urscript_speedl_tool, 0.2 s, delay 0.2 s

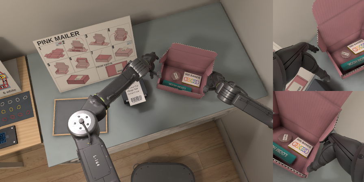R 339 1005 360, -23 97 7, 26 -1 96, 61, tips 12 -10 103, 13 89 104, 5 37 62, -9 33 56, -18 33 50. L 85 952 413, 25 97 -5, -22 1 -98, 81, tips 13 11 103, 20 -88 105, 5 -90 105, -9 -34 56, -18 -33 50. Base. Camera 1888, 0 95 30, 100 0 0

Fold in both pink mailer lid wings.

speedl(in_tool([-0.005, -0.005, 0.022, 0.00, 0.00, 0.00]), a=5) # right
rq_move(65) # right
set_thumb([0.000, 0.000, 0.000]) # right
set_index([0.000, 0.000, 0.000]) # right
set_middle([0.000, 0.000, 0.000]) # right
set_ring([0.000, 0.000, 0.000]) # right
set_little([0.000, 0.000, 0.000]) # right
speedl(in_tool([0.009, 0.007, 0.001, -0.03, -0.01, 0.03]), a=5) # left
rq_move(0) # left
set_thumb([0.000, 0.000, 0.000]) # left
set_index([0.000, 0.000, 0.000]) # left
set_middle([0.000, 0.000, 0.000]) # left
set_ring([0.000, 0.000, 0.000]) # left
set_little([0.000, 0.000, 0.000]) # left
set_base([0.000, 0.000, 0.00])
